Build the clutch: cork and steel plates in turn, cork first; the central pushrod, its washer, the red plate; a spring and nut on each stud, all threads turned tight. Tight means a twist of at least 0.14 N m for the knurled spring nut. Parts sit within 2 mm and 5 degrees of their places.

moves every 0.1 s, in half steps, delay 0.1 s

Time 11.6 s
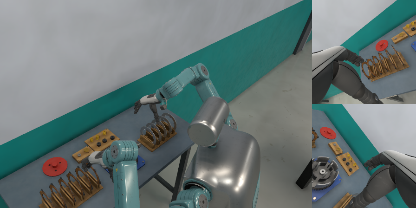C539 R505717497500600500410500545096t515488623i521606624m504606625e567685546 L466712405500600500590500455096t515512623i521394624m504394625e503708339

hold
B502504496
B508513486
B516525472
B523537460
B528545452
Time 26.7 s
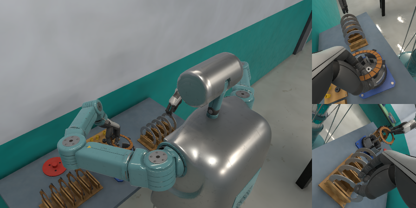C539 R543752549491599509436501423018t515530624i521563626m504563625e617672537 L469743471511591461443474423008t515470624i515437625m507455563e445682403

L499542502520510469500
L499544502520510469500
L498548499518508473500
L499552497516508479500
L500554500510506487500
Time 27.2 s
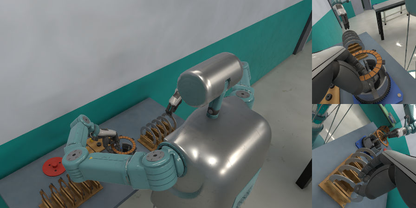C539 R543752549491599509436501423018t515530624i521563626m504563625e617672537 L469755472534591476433505426008t515470624i515437625m507455563e449696401

L500552500
L502532501
L501512498
hold
hold
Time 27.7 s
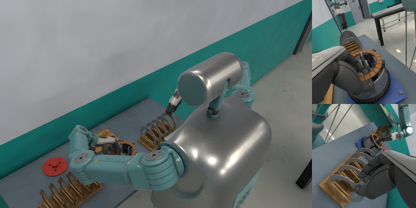C539 R543752549491599509436501423018t515530624i521563626m504563625e617672537 L470765472538590479432512428008t515470624i515437625m507455563e454703404

R497518503 L497508503496498498500
R494534504 L496518505495496498500
R492538503e479510504 L498522504
R495528502501500503500 L499518502
R497514501 L500510500
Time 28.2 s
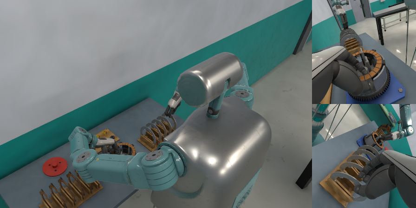C539 R542757549491599509436501423018t515530624i521563626m504563625e614674538 L469768473540589478433511426008t515470624i515437625m507455563e456704407

hold
hold
hold
Lt499509500i500496500
Lt499510500
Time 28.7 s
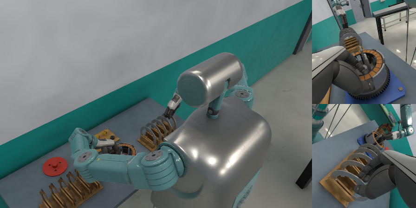C539 R541759550490599509436500423018t515530624i521563626m504563625e613675538 L469770472540589478433511426008t515470624i515437625m507455563e456704407

Lt499511501
Lt499512500i500496500
Lt499505500i502496500
Lt499501500i502496500
Li502495500
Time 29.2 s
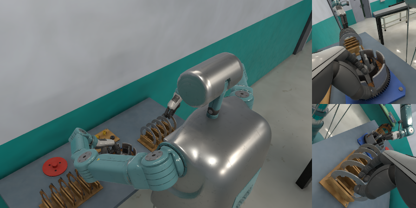C539 R541759550490599509436500423018t515530624i521563626m504563625e613675538 L469769473540589478433511426025t514484624i516432625m507455563e456704407

Lt500498500i503497500
hold
Li503499500
hold
hold
Rt500503500i500496500m500497500 Lt502496500i496499500m500501511
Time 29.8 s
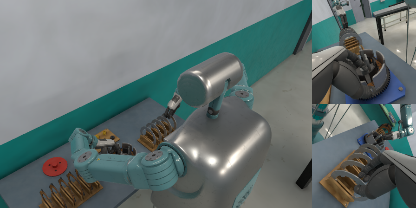C539 R541759550490599509436500423018t515530624i521563626m504563625e613675538 L469769473540589478433511426025t514481624i521427625m507455563e456704407

Rt500505500i500494500m500495500 Li495500500
Rt500505500i500494500m500495500 Lt502485497i496510498m500501508
Rt500505500i500494500m500494500 Lt500499500i497502500m500500504
Rt500504500i500494500m500495500 Lt501491498i500507499m499500500
Rt500504500i500493500m500494500 Lt499506501i499496501m500500501
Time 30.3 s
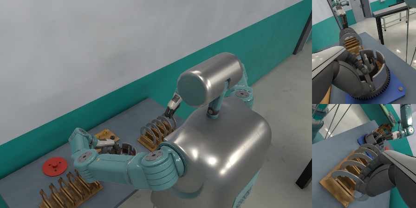C539 R541759550490599509436500423006t515536624i521556626m504557626e613675538 L469769473540589478433511426014t515473623i515432625m507457573e456704407

Rt500504500m500495500 Lt500504501
Ri500497499 Lm500500501
Rt501512496i499490496m500497498
Rt503525489i498483492m500493495
Rt504534482i497477488m501490493 L500494500
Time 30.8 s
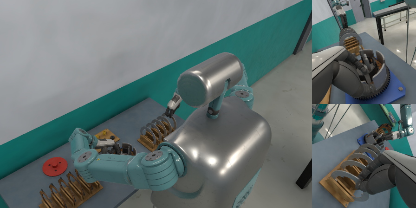C539 R541759550490599509436500423000t515538625i521552626m504552626e613675538 L469769473540589478433511426019t515477625i515429625m506457574e456704407

Rt504532483i497477488 L500466500e480480485
R500500500t503532483i496476488m501489495 L500436500499500502500
L499428497494498508500
R500494500i497475487 L498438495489496515500
R500470500 L496458489486492522500
